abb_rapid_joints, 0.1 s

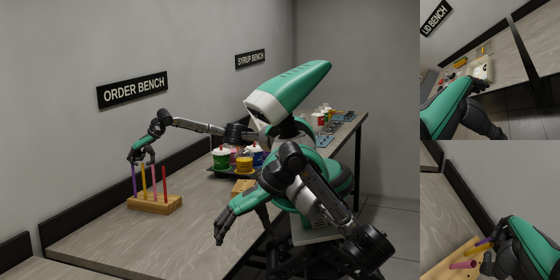R joints 91 47 -59 87 -118 80 -150, 653 -237 183, -1 0 -100, 100 8 -1, 17, tips 17 24 107, 17 70 108, 6 44 74, -10 40 66, -21 39 60. L joints -44 46 113 121 103 -106 -11, 196 521 260, 0 0 -100, -100 0 0, 96, tips 15 12 123, 21 -106 124, 4 -106 125, -13 -107 122, -28 -104 102. Torso joints 176. Base. Camera 133 1493 751, 13 -96 -26, -99 -12 -5
T_ROB_R: MoveAbsJ [91.1,46.9,-59.2,87.1,-118.0,80.2,-150.5], vmax, fine, tool0;
T_ROB_R: g_MoveTo 17.3;
T_ROB_R: Set_thumb [17.3,24.4,106.7];
T_ROB_R: Set_index [17.1,69.7,107.5];
T_ROB_R: Set_middle [6.3,43.7,74.1];
T_ROB_R: Set_ring [-9.6,40.4,66.2];
T_ROB_R: Set_little [-21.5,39.3,59.6];
T_ROB_L: MoveAbsJ [-44.3,45.6,113.2,121.1,103.3,-106.3,-10.9], vmax, fine, tool0;
T_ROB_L: g_MoveTo 96.0;
T_ROB_L: Set_thumb [15.1,12.0,123.1];
T_ROB_L: Set_index [21.1,-105.7,124.2];
T_ROB_L: Set_middle [4.0,-106.2,125.3];
T_ROB_L: Set_ring [-12.6,-106.9,121.5];
T_ROB_L: Set_little [-28.1,-104.4,102.2];
Set_torso [176.2];
Set_base [0.0,0.0,0.0];

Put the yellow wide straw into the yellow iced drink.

T_ROB_R: MoveAbsJ [89.9,47.5,-59.6,87.9,-118.5,79.1,-149.9], vmax, fine, tool0;
T_ROB_R: g_MoveTo 17.5;
T_ROB_R: Set_thumb [17.5,24.2,106.0];
T_ROB_R: Set_index [17.0,69.8,107.6];
T_ROB_R: Set_middle [6.3,43.8,74.2];
T_ROB_R: Set_ring [-9.6,40.4,66.3];
T_ROB_R: Set_little [-20.4,39.2,59.6];
Set_base [0.1,-0.1,0.0];
